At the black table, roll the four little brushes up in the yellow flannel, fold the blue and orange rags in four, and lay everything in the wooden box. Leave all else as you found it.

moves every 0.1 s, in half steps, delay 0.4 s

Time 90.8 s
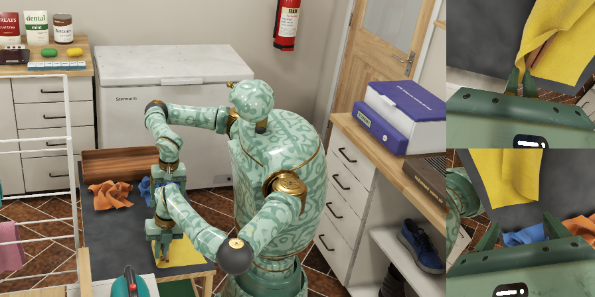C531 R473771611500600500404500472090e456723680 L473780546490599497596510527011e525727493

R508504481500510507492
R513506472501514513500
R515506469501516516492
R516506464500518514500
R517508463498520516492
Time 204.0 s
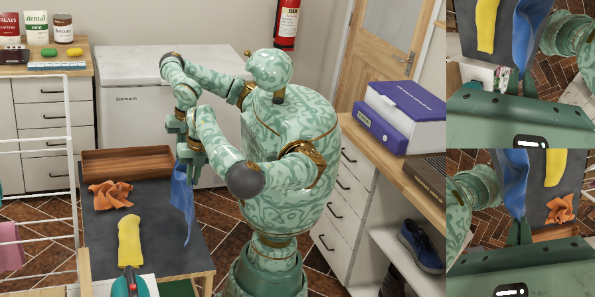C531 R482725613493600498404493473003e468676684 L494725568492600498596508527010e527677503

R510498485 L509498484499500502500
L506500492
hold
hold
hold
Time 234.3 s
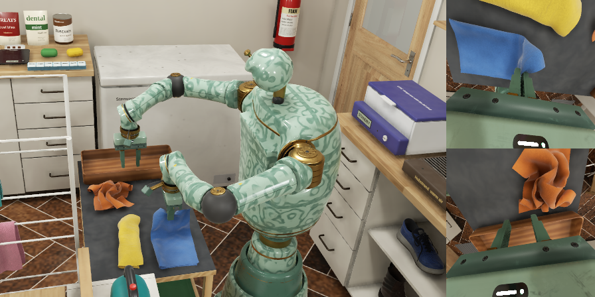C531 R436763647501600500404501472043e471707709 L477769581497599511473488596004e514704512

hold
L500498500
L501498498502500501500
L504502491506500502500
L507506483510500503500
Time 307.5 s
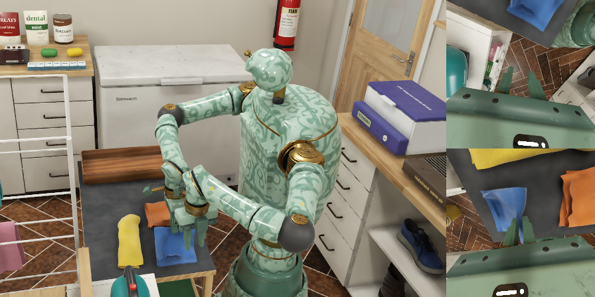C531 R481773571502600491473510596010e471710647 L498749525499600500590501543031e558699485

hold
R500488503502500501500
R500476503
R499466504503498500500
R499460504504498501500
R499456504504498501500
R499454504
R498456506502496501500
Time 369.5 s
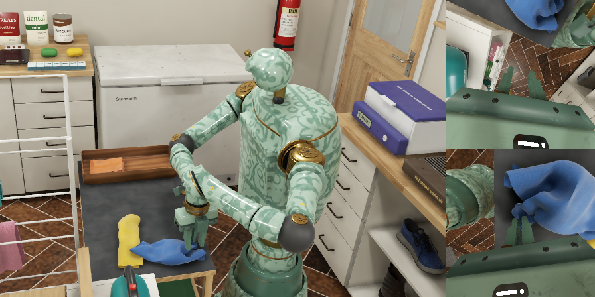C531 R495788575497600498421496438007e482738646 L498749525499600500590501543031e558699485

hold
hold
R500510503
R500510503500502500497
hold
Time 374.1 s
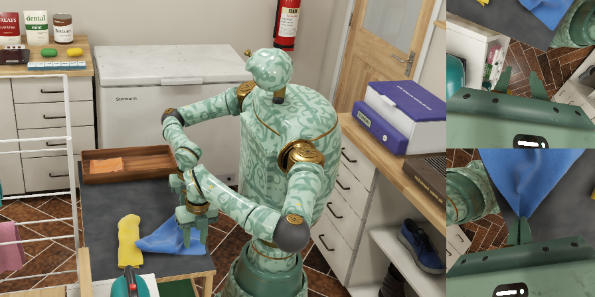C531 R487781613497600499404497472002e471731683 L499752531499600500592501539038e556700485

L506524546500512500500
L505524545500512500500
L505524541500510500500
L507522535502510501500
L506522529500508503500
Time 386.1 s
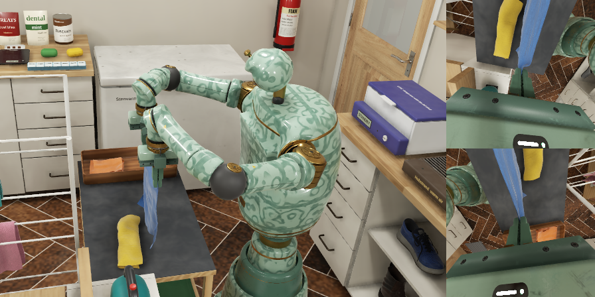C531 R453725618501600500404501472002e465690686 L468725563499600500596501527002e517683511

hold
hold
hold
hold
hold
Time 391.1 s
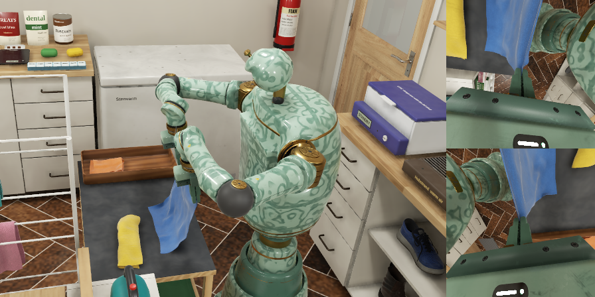C531 R484745627515599504405515473002e466703696 L499744572514599504595486527002e522693504

R515520506 L517520504
R514520505501500498500 L514520505
R510518503501500498500 L510518503500500497500
R506518502501500498500 L507518500
R503518502501500498500 L503518500
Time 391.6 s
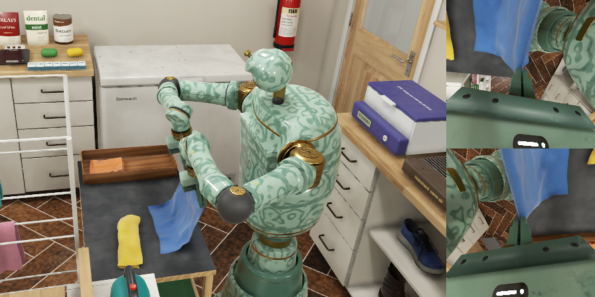C531 R489750629517598505405518473002e467706696 L503749573516599505595483527002e522696504

R499518502501500498500 L500518500
R497518500 L497518498501500498500
R496516499501500498500 L497518498
R496516499e504520501 L497516498
R496514499 L497514498498500499500
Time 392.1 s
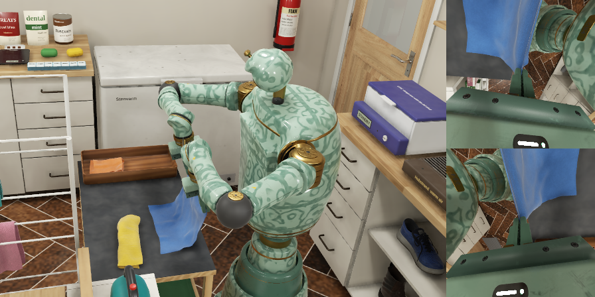C531 R491755629519598505406520473002e467710696 L506754574518598505594481527002e522699504

R497512500500500500500 L497512498
R497508500 L497510498
R498504499
hold
hold
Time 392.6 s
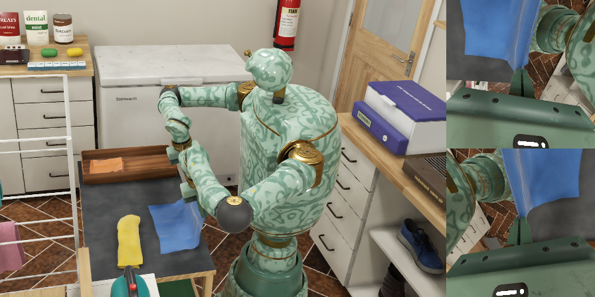C531 R490760629520598506406521473002e468715697 L505759574519598506594480527002e522703504

hold
R493502500501500498500 L494502498501500498500
R488506496501500496500 L488506496501500496500
R485510494502500494500 L485510494501500496500
R482512494502500494500 L481512492501500496500
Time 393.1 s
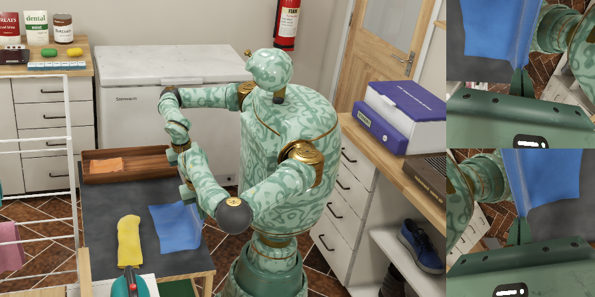C531 R489761629520598506406521473002e468715696 L504760573519598506594480527002e522704504

R480512493502500494500 L480512490502500494500
R479512492503500492500 L479514492502500494500
R477512494503500492500 L479514492502500494500
R477514494503500492500 L480514490500500493500
R479516492503500492500 L480516490500500493500
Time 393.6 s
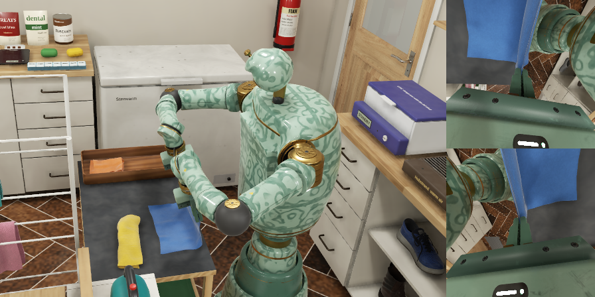C531 R485763627525597507407526474002e468717695 L500762572523597507593476527002e521705504

R479516492503500492500 L479518492502500494500
R477516491503500492500 L477518491502500494500
R477518491503500492500 L477518491501500491500
R479520492503500492500 L477520491501500491500
R479520492501500491500 L477520491503500492500
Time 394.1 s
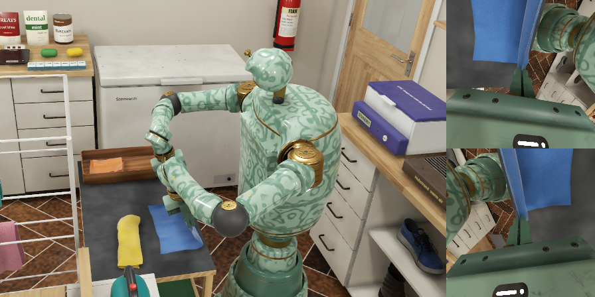C531 R479767625532594509409534474002e468719692 L494767570529595509592469526002e520708506

R479520492501500491500 L480520490502500494500
R480520493503500492500 L481522492502500494500
R483522496503500492500 L485524494502500494500
R485524494502500494500 L485526494500500493500
R485528494502500494500e505522479 L485526494500500493500
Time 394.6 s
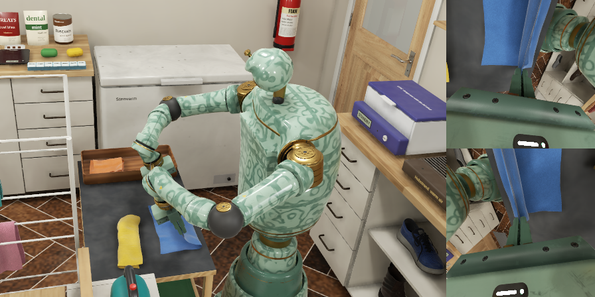C531 R473773622541590511413543475002e468722686 L487773567537592511589461525002e517713510

R486530495503500495500e506524477 L486528495502500494500
R488528496503500495500 L489528495501500496500
R488524496501500496500 L489526495501502496500
R492522497500500497500 L491522496501500496500
R494516498501500498500 L494516498
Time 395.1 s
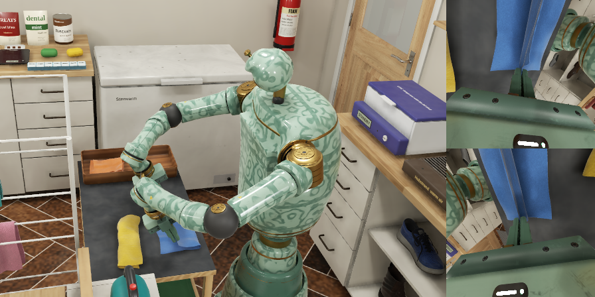C531 R469779621547587513416549476002e469725681 L483779566543590513586455525002e515716514

R498508499 L497508498500500500500
R500502500
hold
hold
hold
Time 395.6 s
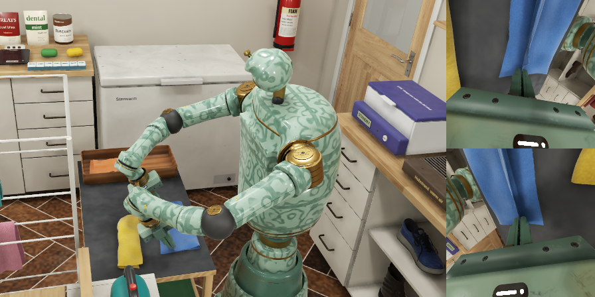C531 R466785620550586514418552477002e470729677 L481785565546588513584452524002e513720517

hold
L501498498
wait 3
L497500498
R499498502 L492500497
R497498500 L490500497
R497500500 L490500497
R498500499 L492500497
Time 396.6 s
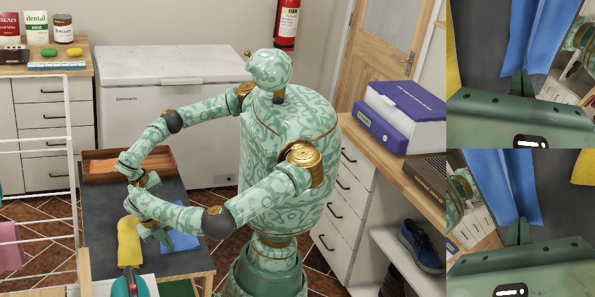C531 R466785620550586514418552477002e470729676 L480785564546588514585452524002e513721518

L494498498
L497498498
hold
hold
hold
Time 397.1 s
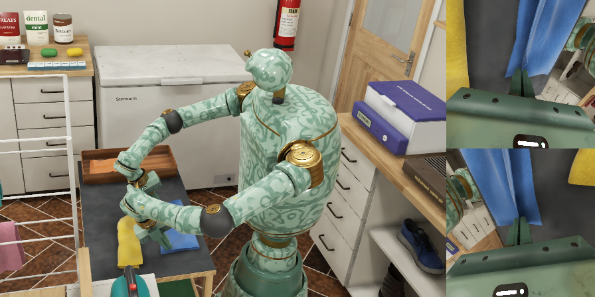C531 R465785620550586514418552477002e470729676 L478785564546588514584452524002e512721519

hold
R499498502500498500518 L500500500500500500518
hold
R500498500499500502500 L500498500499502502500
R500498500
R498498499499500504500 L500496500498500503500
R498498499
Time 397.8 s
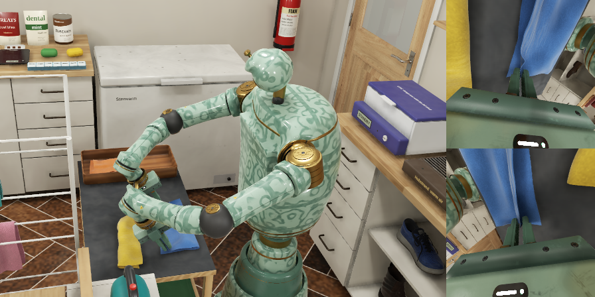C531 R465785620550586514418552476020e470729676 L477785563546588514585452524020e512721519

R500496500499500502500 L500498500500500503500
R500498500
hold
hold
hold
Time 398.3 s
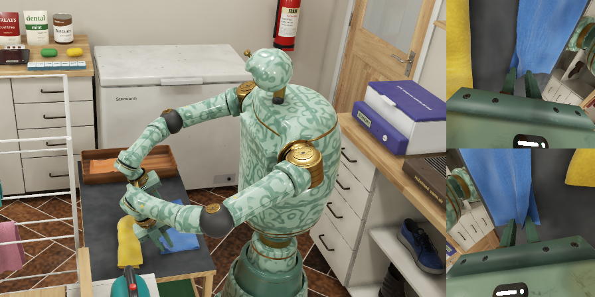C531 R464785620548587514417550476020e470729676 L477785563544589512586454524020e512720519

R502500501499500509500 L500500500497500508500
R500500500496500517500 L500502500495500514500
R500502500493500520500 L500502500494500518500
R500502500493500524500 L498502499495500521500
R498502499491500526500 L498504499494500523500
R498502499493500524500 L500504500494500523500
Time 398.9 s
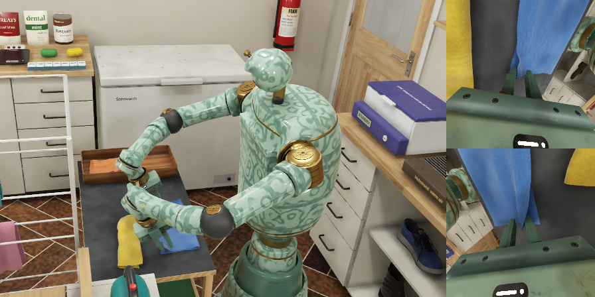C531 R464785620542590512414544475020e470730678 L477785563539591511588459525020e514720517

R500504500495500521500 L499502502496500519500
R498502499494500518500 L497502500496500517500
R497500498495500514500 L496502499495500514500
R496500499496500512500 L497500498497500510500
R494502498497500510500 L494500498499500509500
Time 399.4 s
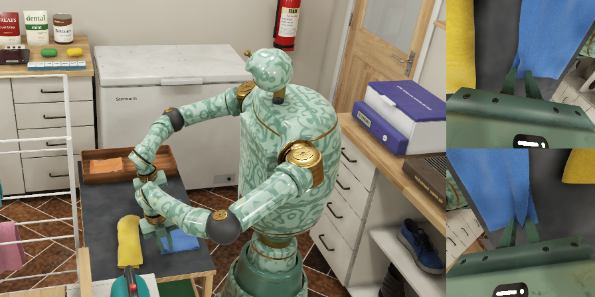C531 R464786619524597507407525473020e471731684 L476786563522597506594477526020e517721513

R491502499497500508500 L492500497499500509500
R490500497497500508500 L491500499497500508500
R490500497498500506500 L490500497497500508500
R490500497498500506500 L490500497498500506500
R488500496498500506500 L491500496498500506500
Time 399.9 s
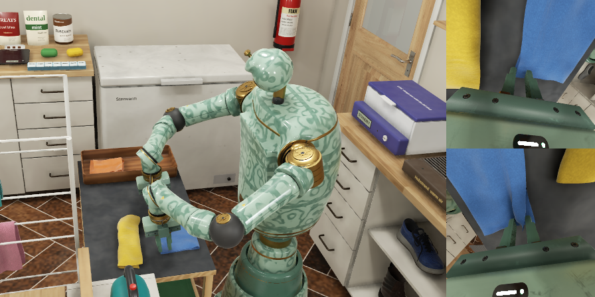C531 R463787619512599503405512473020e472733687 L475787563511599503596488527020e519721511

R487500498498500506500 L491500496498500506500e504510501
R487500498498500506500 L491500499498500506500
R490500497499500504500 L490500497499500504500
R488498496499500504500 L490500497499500504500
R486498495498500506500 L490500497499500504500
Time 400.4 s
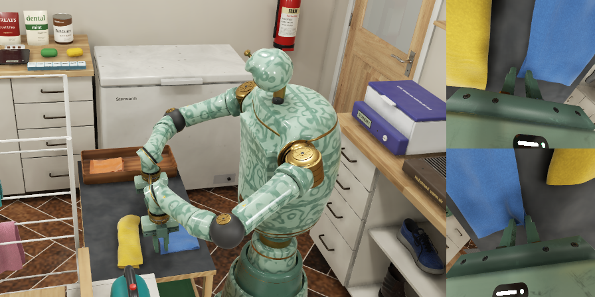C531 R459787618506600502404506472020e473734687 L472787562505600501596495527020e519721510

R485498497e504508498 L490498497498500506500
R487498498499500504500 L490498497
R488498496499500504500 L490498497499500504500
R488498496499500504500 L490498497499500504500
R490498497498500503500 L492498497499500504500
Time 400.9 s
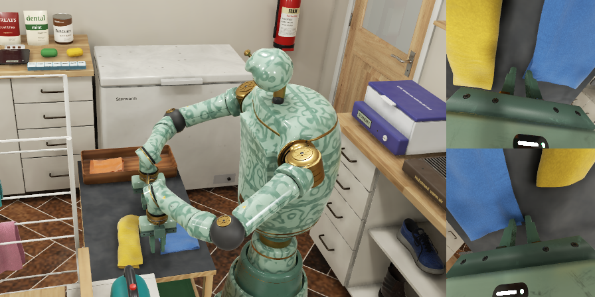C531 R455787617501600500404501472020e473734687 L469787561501600500596499527020e520723511

R491498499498500503500 L494498498
R493498500 L496498499499500502500
hold
L500500500
R501500498
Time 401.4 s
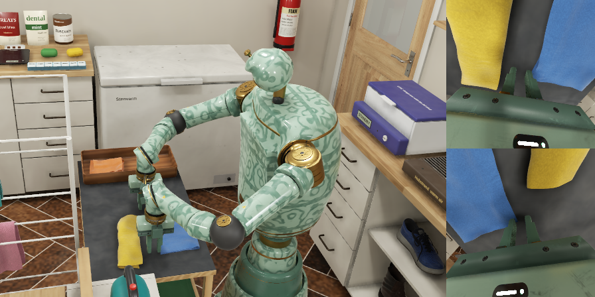C531 R452787617498600499404498472020e473735686 L466787560497600499596503527020e520723511

hold
R502498501500500500524 L500498500
R502492501500496500500 L500492500
R502484501500492500500 L501486498
R502478501501490498500 L501480498501500498500
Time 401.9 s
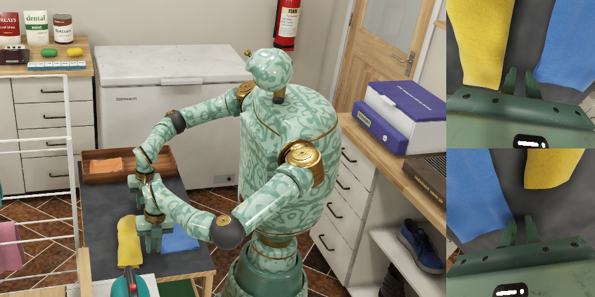C531 R451787616497600499404497472020e473735686 L466787560496600499596504527020e520723511

R502474501501488498500 L500476497
R502478501501486498500 L500474497
R503480500501486498500 L502474497500500497500
R504484501501482498500 L505472493
R508490503501478498500 L508472489501498498500
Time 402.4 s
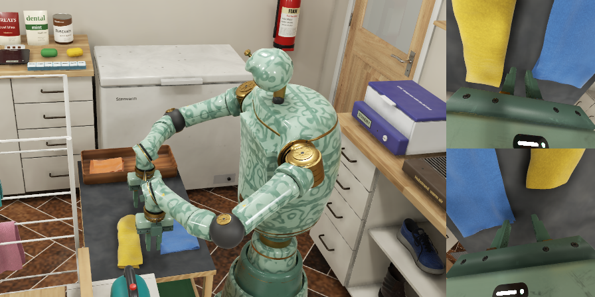C531 R451783617498600499406498467044e472733686 L465784560497600500596503527020e519722511

R510492503500474500500 L514470483
R513490502500472500500 L521466478501496498500
R517492504500470500500 L526466474
R517492504500466500500 L528466471498496499500
R518494506501464498500 L530466468498494499500
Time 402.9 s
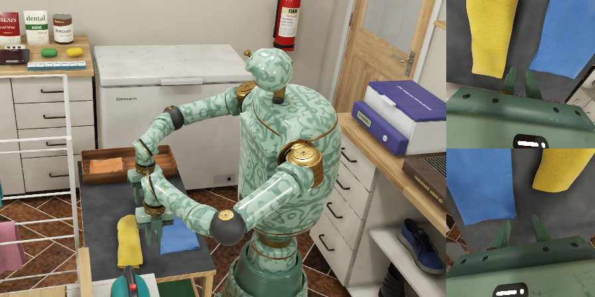C531 R453779617499600500414499449044e471731686 L467776557498600500596502528020e520716508

R520494507500464497500 L530466468
R520496507498464499500e505512506 L529470469501496498500
R519496504500464500500 L528472471501496498500
R519496504500464500500 L528474471501496498500
R517496504500464500500 L528474471498496499500
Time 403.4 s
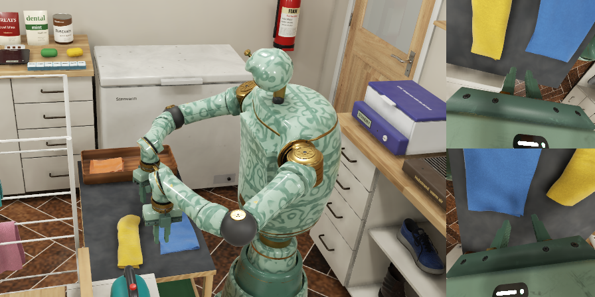C531 R457777618500600500432500427044e471731688 L474767550499600500595501532020e526711501

R517500504500466500500 L529476469498494499500
R517502504498466499500 L532476469
R518502503497464500500 L533476467500496500500
R518502503499464502500 L533478467500494500500
R519502504499464502500e509516504 L532478469
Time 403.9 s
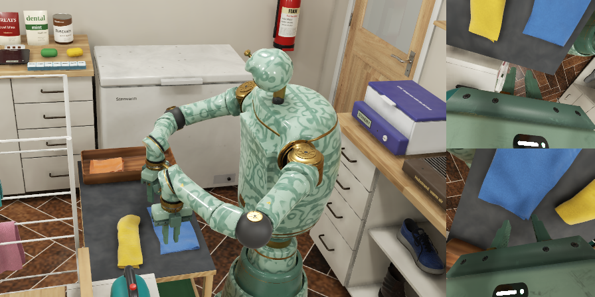C531 R462777619501600499463499407044e473733690 L482760541499600500593501536020e536705493

R519504504500462500500e510518503 L532478469501496498500
R518504503500464500500 L531480470501494498500
R516504502497466500500 L528482471
R515504503497470500500 L526484474498496499500
R515504503500474500500 L522486479
